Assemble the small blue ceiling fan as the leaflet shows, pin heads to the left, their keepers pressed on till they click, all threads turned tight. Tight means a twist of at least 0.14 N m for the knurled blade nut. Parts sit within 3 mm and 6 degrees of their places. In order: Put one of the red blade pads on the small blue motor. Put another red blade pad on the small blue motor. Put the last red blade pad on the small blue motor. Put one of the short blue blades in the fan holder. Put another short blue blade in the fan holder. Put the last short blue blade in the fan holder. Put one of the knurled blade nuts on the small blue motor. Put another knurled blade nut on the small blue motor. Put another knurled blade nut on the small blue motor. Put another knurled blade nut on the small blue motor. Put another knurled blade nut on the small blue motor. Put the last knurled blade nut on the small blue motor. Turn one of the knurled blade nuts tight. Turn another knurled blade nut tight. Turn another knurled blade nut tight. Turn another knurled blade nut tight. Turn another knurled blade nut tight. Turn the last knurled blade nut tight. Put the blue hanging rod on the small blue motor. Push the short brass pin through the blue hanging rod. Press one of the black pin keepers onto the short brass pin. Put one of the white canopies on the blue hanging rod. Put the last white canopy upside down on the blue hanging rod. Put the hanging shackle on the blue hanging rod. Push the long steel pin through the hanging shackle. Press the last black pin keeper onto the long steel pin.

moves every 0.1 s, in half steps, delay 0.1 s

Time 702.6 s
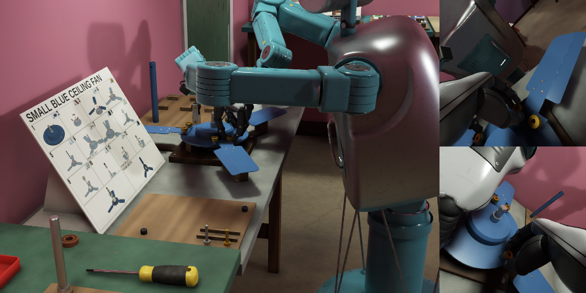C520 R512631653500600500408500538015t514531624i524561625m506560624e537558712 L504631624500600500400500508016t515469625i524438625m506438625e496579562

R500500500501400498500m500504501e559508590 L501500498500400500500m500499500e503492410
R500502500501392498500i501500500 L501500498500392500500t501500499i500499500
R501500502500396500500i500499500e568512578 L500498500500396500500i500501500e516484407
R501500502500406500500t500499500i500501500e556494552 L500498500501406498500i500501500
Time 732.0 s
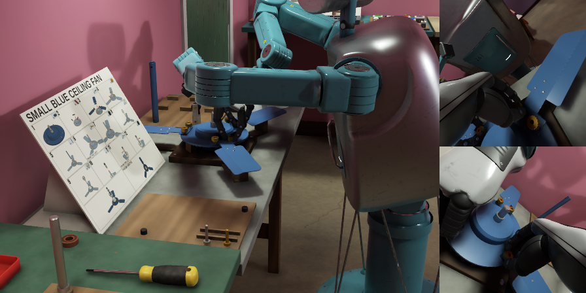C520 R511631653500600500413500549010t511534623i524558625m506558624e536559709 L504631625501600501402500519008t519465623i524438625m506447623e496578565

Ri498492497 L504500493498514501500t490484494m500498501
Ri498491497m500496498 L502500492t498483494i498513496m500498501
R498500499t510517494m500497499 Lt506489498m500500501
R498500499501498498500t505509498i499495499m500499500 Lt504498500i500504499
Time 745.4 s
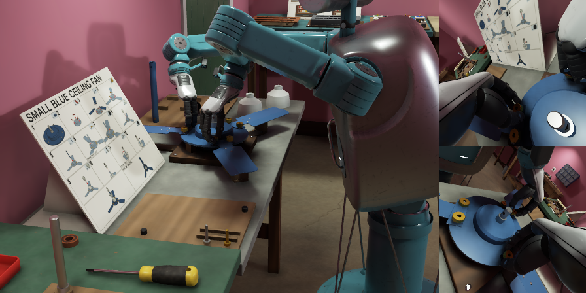C520 R475630652500600500518500402014t515532624i524560625m506561625e530584706 L493630620500600500564500577014t515468624i524439625m506440625e504552575

R500500500500534500500t502521493i498491497m499491496e517490536 L500500500500534500500t503474490i498510496m499511495
R498500499500566500500t502522491i498490496m499490495 L498500499500566500500t502475490i498511496m499511495
R498498499500592500500t503524491i498489496m499489495 L498498499500590500500t502476490i498511496
R498498499498594501500t502523491e539452556 L498498499500594500500m500510495e504480431
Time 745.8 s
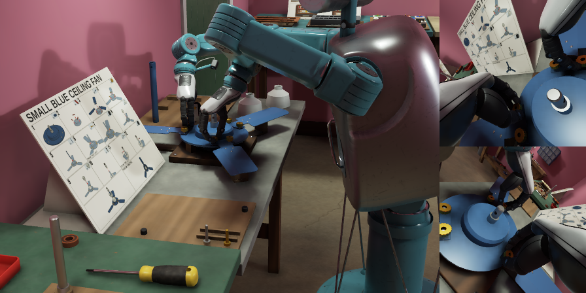C520 R475631652500600501474502403010t515534623i524559625m506560624e536581717 L494631620500600500590500543010t516465624i524440624m505441624e504550567

R498498499498588501500 L498498499500588500500t502477490
R498498499498582501500t503521491m500491496 L498498499502582501500t501478491i498510497m500509496
R498498499498576499500t503520492i498490496m500492496e509438496 L498498499502576501500e502504422
R498498499498574499500t503519493i498491497m500493497e501456488 L498498501502574501500t501480492i498509497m500508496
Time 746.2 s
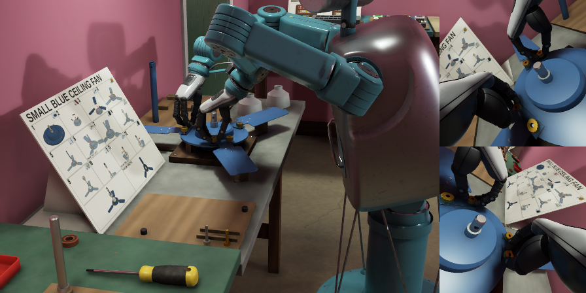C520 R475631652500600500424500435010t515534623i524559625m506559624e540568721 L494631620500600500599500483010t516465624i523440625m505441624e504549551

R498498499500580500500t502518493e491482481 L498500501500580500500t501481493i499509497
R498500499500590500500 L498498501500588500500t501482493
R498498499499588502500t503517494 L498498501502586501500i499508497m501507497e517506436
R498498501499578502500 L499500502502576499500
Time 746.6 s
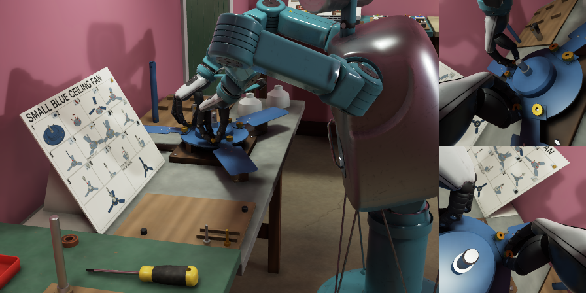C520 R475631652500600500400500491010t514534623i523558625m506560624e537565715 L493631620500600500571500429010t516466624i524440625m506441624e507551536

R498498501500568500500 L501500502501568498500t500482493e516480486
R498498501500564500500e476490450 L499500502500564500500
R499498502500560500500i499492497m500493497 L499498502500558500500e501506490
R499498502500556500500i499493497 L499498502500554500500t502482493e486548476
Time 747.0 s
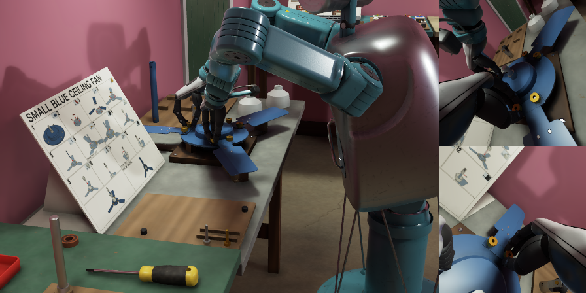C520 R475630652500600500407500537010t514534624i524558625m506560624e532563705 L493631620500600499531499405010t514466623i524441624m506440625e509549533

R499498502500554500500t503517494 L499498502500554500500e479576470
R499498502500558500500 L499498502500556500500e475594477
R499498502501572498500 L501498502501572498500t503481493m499508496e473606493
R499498502501584498500t503518493i498492497 L501498502501586498500
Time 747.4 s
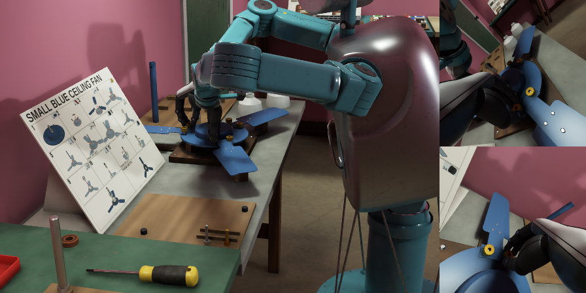C520 R475630652500600499433501574010t514534624i524558625m506560624e528564694 L493631620499600499487499401010t515466624i524441624m506441624e504568529

R499498502502564501500 L501498502502566499500
R499498502502528501500 Lt501478492i498510497m500509496
hold
R501498502t504520493m500492496
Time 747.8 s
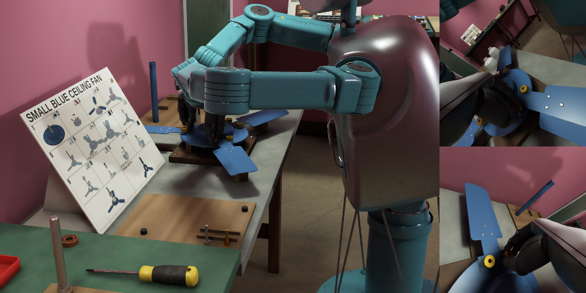C520 R475630652500600500457500590010t514534623i524558625m506560624e526566687 L493631620500600501459501409010t516466624i524441625m506441624e502574532

Ri498491497 Lt501479492
Rt503517494i498493497m500493497 Lt501482494i499508497m500507497
R499498502500496500500t501507498i499497499m500497499 Lt500492498i499503499m500503499
R499498502500494500500t499500500i500501500m499500500 L504500501498496499500t500501500i500499500m500499500
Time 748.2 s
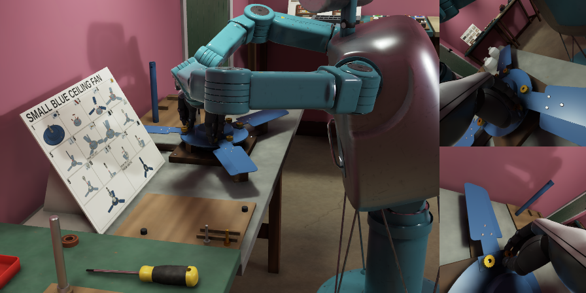C520 R475630652500600500457499590011t514533624i524559625m507560624e526566687 L493631620500600501459501409011t515467624i524441625m506441624e502574532

R499500502498484499500t500499500m500501500 L504500501498486499500
R500500500499474498500t500499500i500502500m500502500 L502500501498474499500t500501500i500498500m500498500
R500500500501456498500t500499499i500502500m500503500 L502500501500456500500t500501500i500497500m500498500
R500500500500438500500e515484552 L501502498500438500500m500498500e518456480
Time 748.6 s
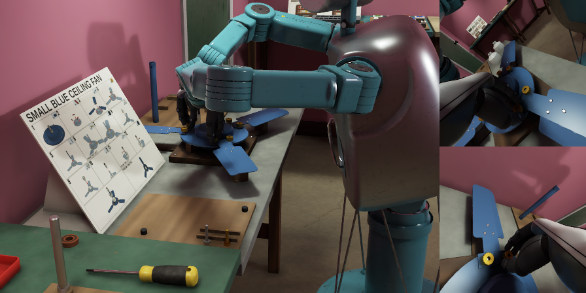C520 R475630652500600500440500580016t515530624i524561625m506562625e527565692 L493631620500600500478500403016t515470624i524438625m506439625e504571529

R502500501500428500500m500501500 L500500500500428500500t501501499
R502500501500428500500 L502498501500428500500t501500499
R500500500498430499500e525494561 L504500499501430498500i500501500e508468502
R500500500498432499500 L502500501501432498500e498506499
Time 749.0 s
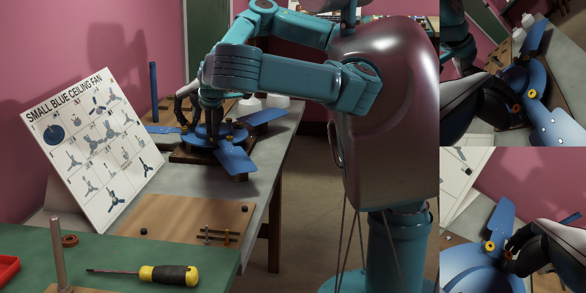C520 R475630652500600500408500539017t514530623i524562625m506563625e532563704 L494631620500600499529499404018t516470623i524437625m506437625e507561528

R500500500500426500500t500500501i500501500 L500500500500426500500
R500500500500418500500 L498500499500416500500
R501500502498414499500i500501500 L498498501502412501500
R499500502498416499500e526504542 L498498501502414501500i500499500
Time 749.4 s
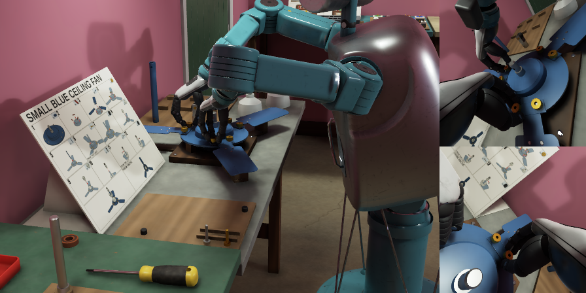C520 R475630652500600501404500474018t514530624i524563625m506563625e538565717 L493631620500600500582500442017t516470623i524438625m506437625e504563533

R500500500498418499500i500501500m500501500 L499500502500416500500
R500498500498422499500t501499500 L500500500498420499500t500501501m500499500
R498500501498424499500i500501500 L500500500498424499500e489492582
R498500499500424500500e492570506 L500502500498424499500i500499500m500498500
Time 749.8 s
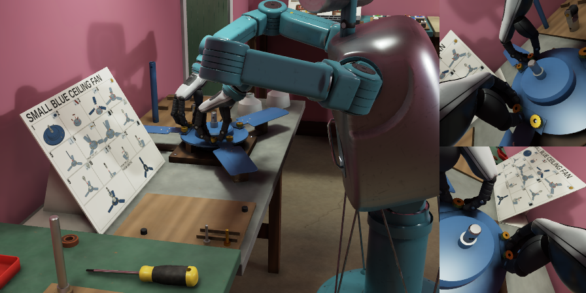C520 R475630652500600500428500430019t515529624i524563625m506564625e540570721 L493631620500600500599500490019t516471624i524437625m506437625e500562549

R501500498500418500500e482596491 L500500500500418500500
R499502502500408500500e471594468 L502500501500410500500t499500500e500496585
R499502502500400500500i500501500 L502502501498402499500e508488587
R500502500502396501500 L500500500498396499500e513486582
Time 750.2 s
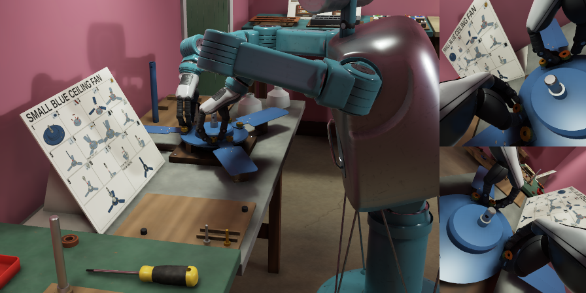C520 R475630652501600500486500401020t515529624i524564625m506564625e534586715 L493631620500600500585500553020t515471624i524436625m506436625e500561566

R501500498499416502500 L500498500500416500500e515482560
R501500496500456500500 L500500500500458500500
hold
hold
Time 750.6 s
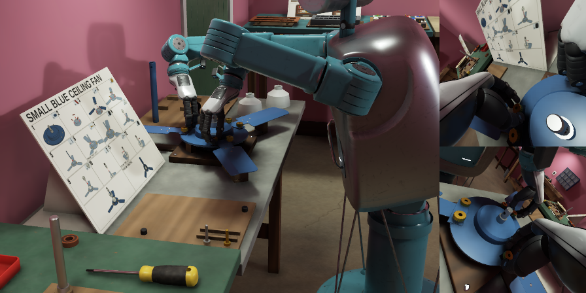C520 R475630652500600499524499403020t515529624i524565625m506564625e529587704 L493631620500600500559500581020t515471624i524436625m506435625e501559573

hold
hold
R499500502502502501500t500502500i500499500m500499500 L500500500500502500500t500497500i500501500m500502500
R499500502500504500500t500504500i500497500m500496500 L500500500500504500500t500495500i500504500m500504500
R499500502500508500500t500504500 L500500500500506500500
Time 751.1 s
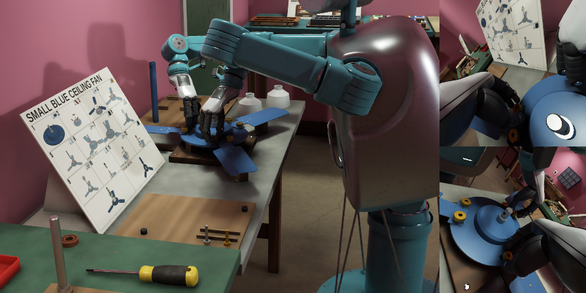C520 R475630652500600500523500403019t515530624i524564625m506564625e529587705 L493631620500600500560500580018t515469624i524436625m506437625e501559573

R500500500500510500500t500504500i500496500m500496500 L498498499500510500500t500501500i500504501m500504501
R501500498500516500500t500499500i500496500m500500501 L498500499500518500500t501494499i499501500m500501500
R500502500500530500500t501505499i499499500m500499500 L500500500500530500500t502483494i499505497m500505497
R500502500500560500500t502515495i498496498m500495497 L500500500500560500500t503474490i498509496m499509495
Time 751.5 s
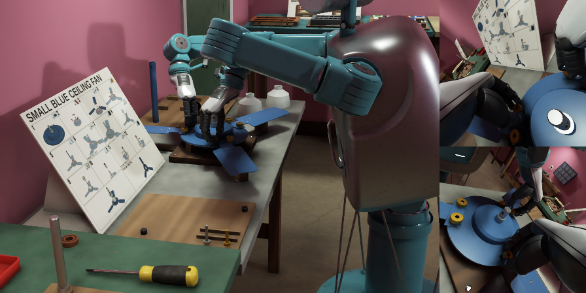C520 R475630652500600500513500401015t515531625i524560625m506561625e531587709 L493631620500600500568500573014t515468625i524439626m506440625e501558571

R500502500500588500500t502517495m500494497 L498500499500588500500t502477491m499508496e499482442
R500500500499596502500t502516495i499494498m500494497 L498498499502596501500t502477491i498511496m500508496
R501498498499594502500t503519493i499491497m499492497 L498498499502594501500t502476490i498513495m500508496
R501498498498590499500t503521492i499490497m499491496 L498498499500590500500e504494414
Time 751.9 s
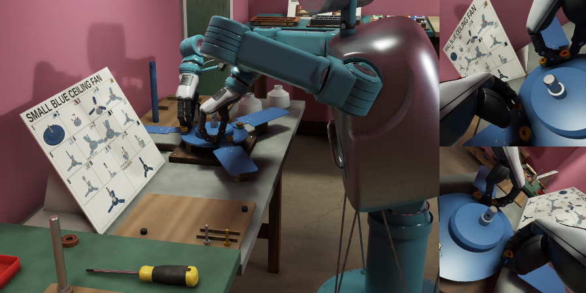C520 R475631652500600501453501412011t515534624i524561625m507560624e538583722 L494631620501600500598499521011t516465624i523439625m506441624e501556557

R501500498496588499500t503524490i498489496m499490495 L498498501499588502500i498512496
R501500498498588499500t503525490i498489496 L498498501502588501500
R499500498500594500500t503523491 L498498501502594499500t501477491i498511496e516514407
R498498499500598500500m500491496 L498498501502598501500
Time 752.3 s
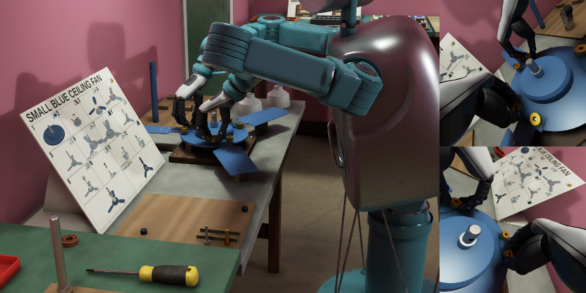C520 R475631652500600500409501458010t515535624i524560625m505559624e538577721 L493631620500600499590499457010t516465624i523439625m505441624e504557539

R498498499500590500500 L499498502502590501500t501478491m500507497e520502441
R496498499500580500500t503521492i498490497e480494468 L499498502501578498500e519484468
R498498499500574500500 L499498502500572500500t501479492i499511496
R498498499502572501500t503520492i498491497m500492497 L499498502502568501500
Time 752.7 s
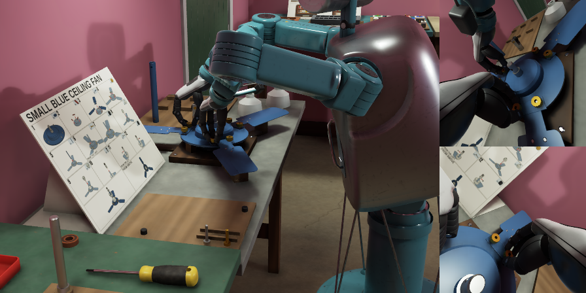C520 R475631652500600499402500519010t515535624i524560625m506559624e533576712 L493631620500600499547499412010t515465624i523439625m505441624e507556530

R498498499502568499500m500493497 L499498502502564501500e493534486
R498498501502566499500t503519493i498492497 L499498504500564500500e483570487
R498500501501572498500t502518493 L499498504500572500500t501480492i498509497m500506497e477596494
R498500501501584498500m500493497e477494423 L501498502501584498500
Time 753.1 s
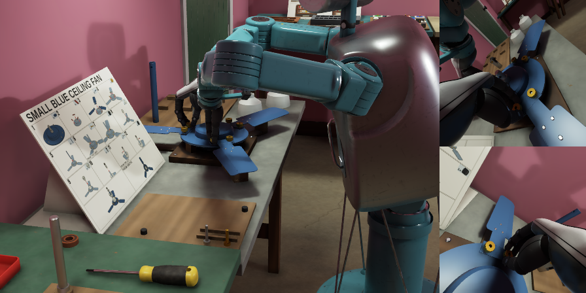C520 R475631652500600500423500564010t515534624i524560625m506559625e527577699 L493631620500600499501499400010t515466624i524440624m505441624e505569528

R499498502502578499500e483478425 L501498502502578499500e478562529
R499498502502546501500 L503498503502546499500t500480492
hold
L503496503
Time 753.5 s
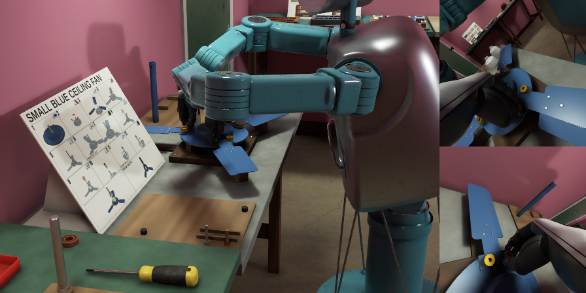C520 R475631652499600500456500590011t514534624i524560625m506559625e525574690 L493631620500600501459501409010t515466624i524440625m505441624e502577531

hold
R499498502501500498500t502512496i499495498m500496498 Lt500487496i499506498m500504498
R499498502501498498500t500502500i500499500m500499500 L503498503498496499500t500498500i500501500m500501500
R499500502501492498500t500499500i500501500m500501500 L503498503498490499500t500501500i500499500m500499500
R499500502501482498500t500499500i500502500m500502500 L502498501498480499500t500501500i500498500m500498500
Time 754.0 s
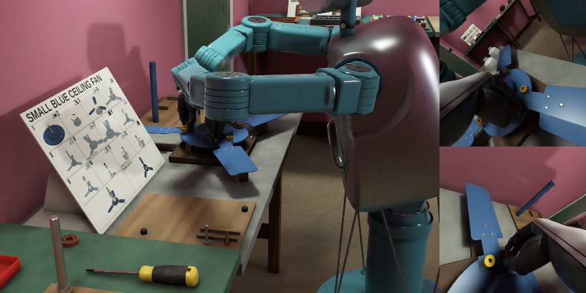C520 R475631652499600500455500589013t513532624i524561625m506560625e525574690 L493631620500600500461500408013t516468625i524439625m505441624e502576531

R499500502501466498500t500499500i500502500m500502500 L502500501500466500500t500500499i500497500m500497500
R502500501501444498500i500502500m500502500e515484545 L502502501500446500500i500498500e514464477
R502500501500430500500t500500499i500501500 L502500501498430499500i500499500m500499500
R502500501500426500500t500500499i500499500 L502498501500426500500i500501500
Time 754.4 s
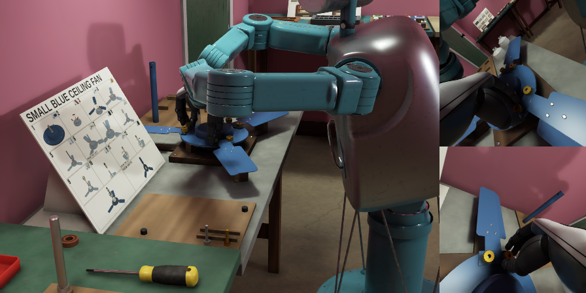C520 R475630652500600500429500571017t514530624i524563625m506562625e528572699 L493631620500600500491500400017t515470624i524437625m505438624e505569527

R499500502498426499500i500499500 L502502501500426500500
R499500502498428499500e527496561 L502502499500428500500e500502500
R500500500500424500500 L500500500500422500500e490526506
R500500500500414500500 L498500499500412500500
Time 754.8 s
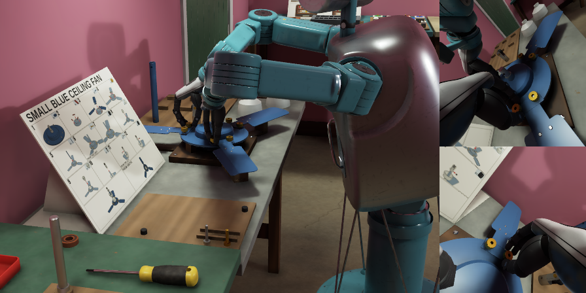C520 R475631652500600501401500516017t514530623i524562625m506563625e534571712 L494631620500600499550499414016t515469624i524438625m505438624e505568527

R502500501499410498500t500499500i500501500m500501500 L498498501502408501500
R501500502498410499500e529510545 L499498502502408501500m500501500
R498500499498412499500 L498498499500410500500
R498498501498414499500t501500500i500501500m500501500e510512517 L500500500498414499500e481488588
